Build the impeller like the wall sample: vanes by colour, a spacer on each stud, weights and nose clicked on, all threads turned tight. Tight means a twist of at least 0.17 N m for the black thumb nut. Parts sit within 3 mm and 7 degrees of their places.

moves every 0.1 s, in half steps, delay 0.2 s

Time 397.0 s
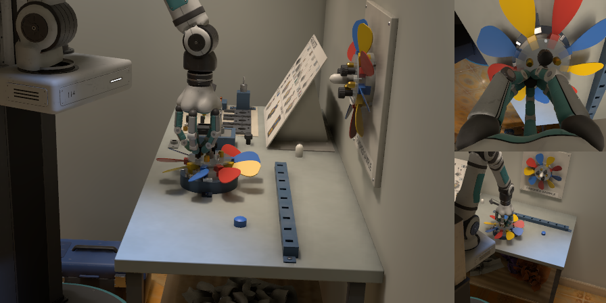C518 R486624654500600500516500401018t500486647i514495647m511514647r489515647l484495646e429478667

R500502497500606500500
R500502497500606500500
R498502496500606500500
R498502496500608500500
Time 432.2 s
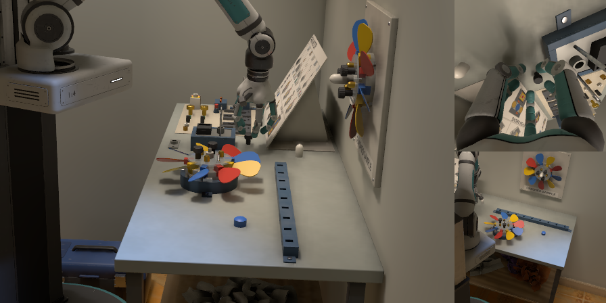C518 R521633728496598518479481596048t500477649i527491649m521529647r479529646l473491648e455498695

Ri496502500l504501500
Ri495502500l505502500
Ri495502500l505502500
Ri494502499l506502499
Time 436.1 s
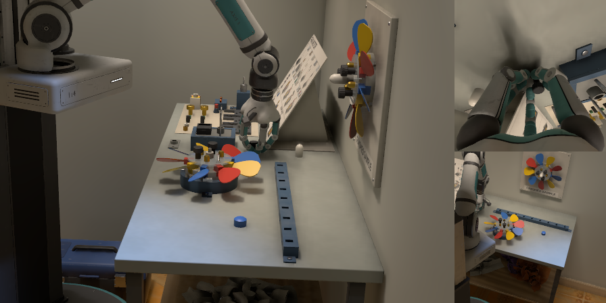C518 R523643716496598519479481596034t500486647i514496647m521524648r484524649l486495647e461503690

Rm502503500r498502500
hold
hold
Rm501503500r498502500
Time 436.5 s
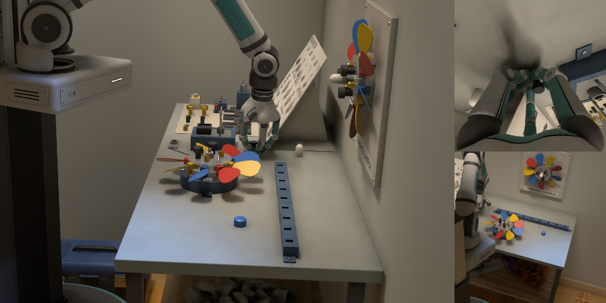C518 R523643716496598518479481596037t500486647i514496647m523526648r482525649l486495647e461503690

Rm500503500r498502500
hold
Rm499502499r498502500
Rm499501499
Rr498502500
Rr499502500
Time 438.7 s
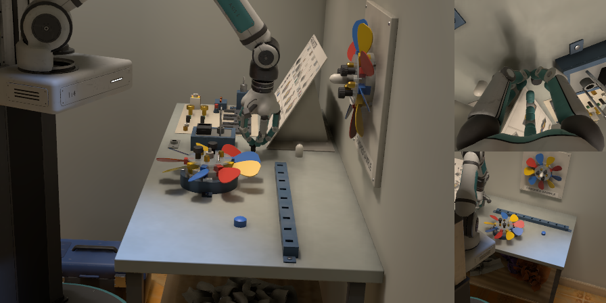C518 R523637716496598518479481596042t500485647i514496647m521529647r479530647l486495647e459500690

R492478524484500495500t500486500i514495500m497497500r503496500l487496500
R490492530476500495500t500488500i513496500m503504499r497504499l488496500
R493496527479500495500t500489500i512496500m505507500r495508500l488496500
R496496519486500495500t500492500i509497500m505506500r495507500l491497500
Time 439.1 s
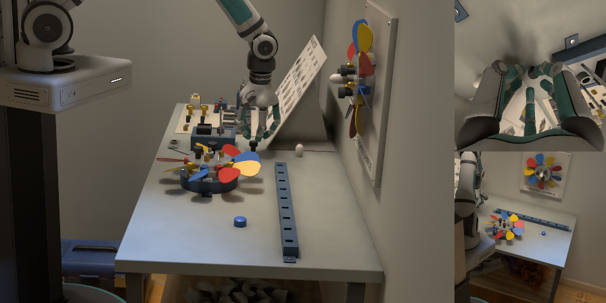C518 R522634720498600507478493597043t500470647i527491647m517524647r483524647l473491647e455498695

R497498508494500498500m503504500
R497498500
hold
hold
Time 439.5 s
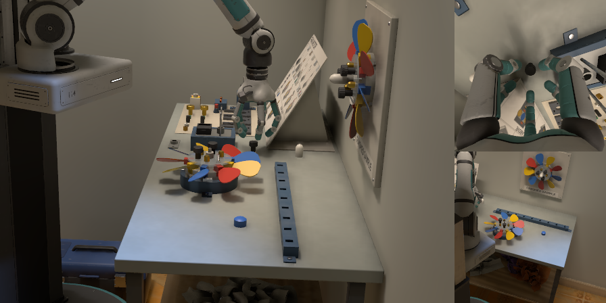C518 R522634722500600500478500598058t500463647i535489647m522530647r478530647l465488647e454498698

R497498498
R495498496
R495498496
R497498498
hold
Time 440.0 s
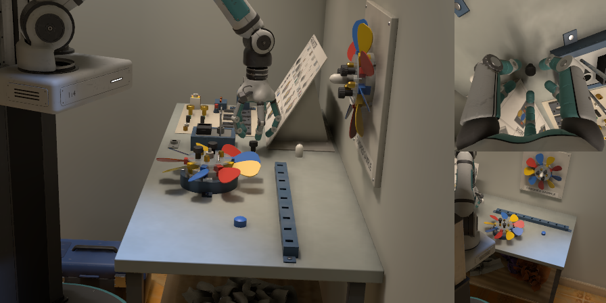C518 R522634722500600500478500598059t500463647i536488647m522530647r478530647l464488647e454498697

hold
R497504498t500504500i496501500m498497500r503496500l504501500
R496512495t500506500i495502500m497496500r503495500l505502500
R495520496t500506500i495502500m497496500r503495500l505502500
R497526498t500506500i495502500m497496500r504495500l505502500
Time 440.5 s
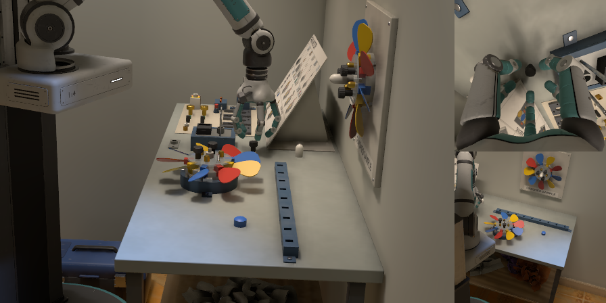C518 R522635721500600500478500598053t500466647i533489647m520528647r480528647l467489647e455499697

R497526500t500506500i495501500m497496500r504495500l505502500
R498520499t500506500i495501500m497496500r504495500l505502500
R498508499t500506500i495502500m497496500r504495500l506502500
Rt500506500i495502500m497496500r504495500l506502500
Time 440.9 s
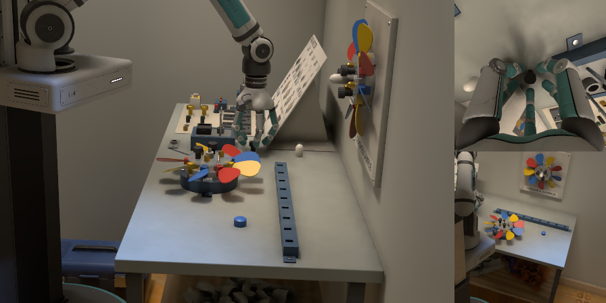C518 R521641721500600500478500598039t500474647i527491647m517523647r484522647l473491647e457501698

Rt500506500i495502500m497496500r504495500l506502500
R497498500t500506500i494502500m497496500r504494500l506502500
Rt500506500i494502500m497496500r504494500l506502500
Rt500506500i494502500m497496500r504494499l506502500
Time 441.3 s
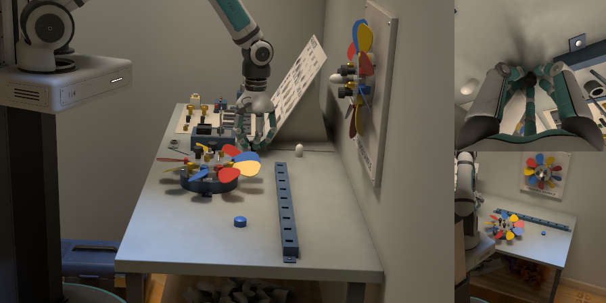C518 R521641721500600500478500598027t500480647i522493647m514519647r488517647l479493647e457502698

R498494499t500501500i494502500m497496500r501498499l506502500
R498472499t500500499i496501499m497495500l507502499
R497446498t500506497i495501497m498497498r504494496l505501497
R494418488500496500500t500511495i489503493m494492494r508488493l511503493
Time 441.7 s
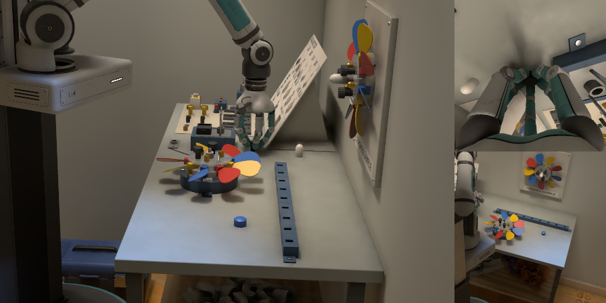C518 R521640721500600500478500598021t500483648i517495648m511516647r490515648l484495648e456501698

R487404473500490500500t500515493i483506490m490487490r512483489l517505489
R481418449500482500500t500512494i485505492m491489492r510485491l515505491
R475446427499472502500t500513493i483505490m491487491r511484489l517505490
R468474409499466502500t500514492i482505489m490486490r512482488l518505489
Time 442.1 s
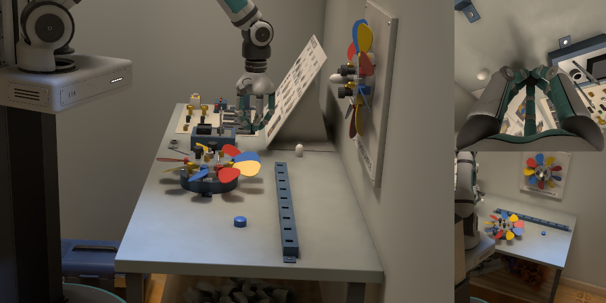C518 R520623717501600501473500596018t500485647i516495647m511515646r491514647l485495647e447490692

R463490398500462500500t500513493i484505490m491487491r511483489l517505490
R461498391500460500500t500512494i486504492m492489493r510485491l515504491
R461498391500458500500t500513493i484505491m491488492r511484490l517505490
R463498393498458499500t500514492i482505490m489486490r512482488l518505489
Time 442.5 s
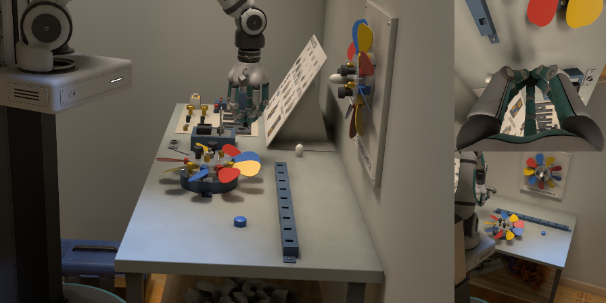C518 R513618697500600501449499586018t500485647i516495647m511515646r491514647l485496647e441484683

R463498393498458499500t500515492i481506489r513481487l519506488
R460498393497458500500
R461498394499460502500
R466498405500464500500
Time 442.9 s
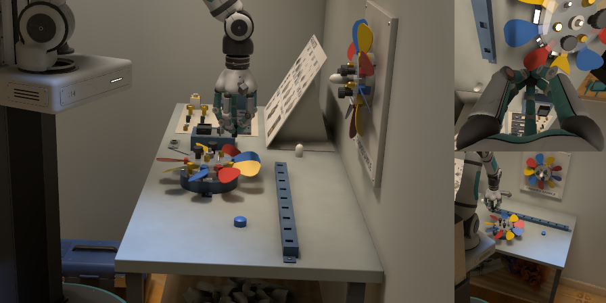C518 R505618671500600501423500563018t500485647i516495647m511515646r491514648l485496647e436480673

R469498417498468499500
R478498442497476500500t500513493i484505491m491488491r511484489l517505490
R486500465499486502500t500511494i486504492m492489493r510485491l515504491
R493504482i487504493r509486492l514504492
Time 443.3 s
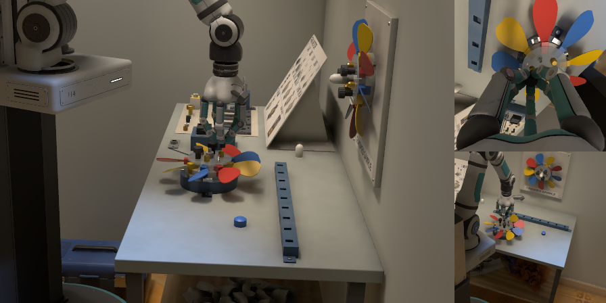C518 R499618653500600501410500544018t500485647i516495647m511515646r491514648l485496647e433479667

R496508495498498499500
Rm492490493r509485491
R497500500
hold
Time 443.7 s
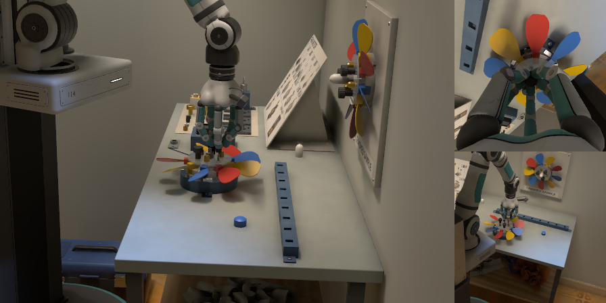C518 R498620651500600500409500541018t500485647i516495647m511515646r490514648l485496647e433480666

hold
R498500499
R497500498
R497502498
R498506499
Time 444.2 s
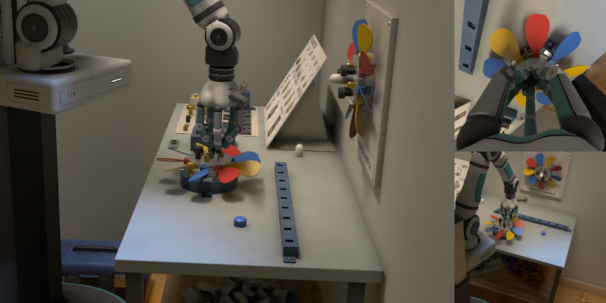C518 R498620651500600500409500541018t500485647i516495647m511515646r490514648l485496647e433480666

R498512499
R498516499
R496514499
R496506499
